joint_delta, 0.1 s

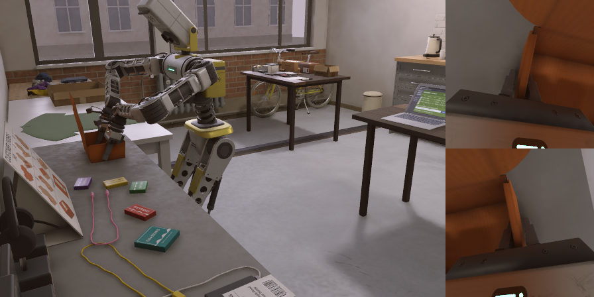R joints 85 43 -115 115 -137 65 -91, 450 -173 21, 46 -4 -89, -1 -100 4, 20. L joints 69 25 -95 105 40 -81 85, 456 54 21, 45 2 -89, -3 -100 -4, 20. Torso joints 403. Base. Camera 713 1693 563, -43 -85 -31, -89 46 -2

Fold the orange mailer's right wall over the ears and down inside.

R511510498514496488517505 L500512507516493508512505 T497 B500500500
